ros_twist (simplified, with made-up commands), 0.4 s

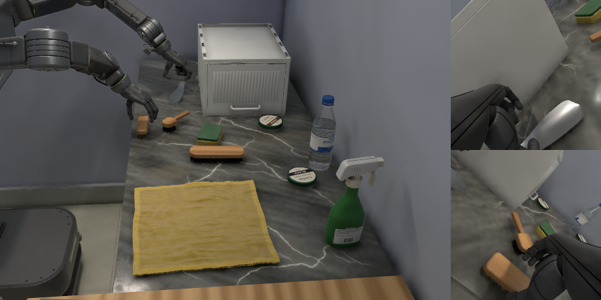R 527 -85 816, 0 0 -100, 100 -3 0, 50, tips 13 8 104, 18 70 105, 3 71 105, -10 71 102, -23 72 92. L 644 194 816, 0 0 -100, -98 22 0, 31, tips 13 -10 91, 13 -69 91, 5 -37 62, -8 -33 56, -18 -33 50. Base. Camera 633 -1472 1530, 10 85 -52, 99 -10 2

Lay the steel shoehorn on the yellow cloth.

right_twist: {linear: {x: 0.002, y: 0.001, z: -0.047}, angular: {x: -0.01, y: -0.01, z: -0.03}}
right_gripper: {position: 0.050}
right_thumb: {thumb_x: 0.000, thumb_y: 0.000, thumb_z: 0.000}
right_index: {index_x: 0.000, index_y: 0.000, index_z: 0.000}
right_middle: {middle_x: 0.000, middle_y: 0.000, middle_z: 0.000}
right_ring: {ring_x: 0.000, ring_y: 0.000, ring_z: 0.000}
right_little: {little_x: 0.000, little_y: 0.000, little_z: 0.000}
left_twist: {linear: {x: 0.000, y: 0.000, z: 0.000}, angular: {x: 0.00, y: 0.00, z: 0.00}}
left_gripper: {position: 0.031}
left_thumb: {thumb_x: 0.000, thumb_y: 0.000, thumb_z: 0.000}
left_index: {index_x: 0.000, index_y: 0.000, index_z: 0.000}
left_middle: {middle_x: 0.000, middle_y: 0.000, middle_z: 0.000}
left_ring: {ring_x: 0.000, ring_y: 0.000, ring_z: 0.000}
left_little: {little_x: 0.000, little_y: 0.000, little_z: 0.000}
cmd_vel: {linear: {x: 0.000, y: 0.000}, angular: {z: 0.000}}
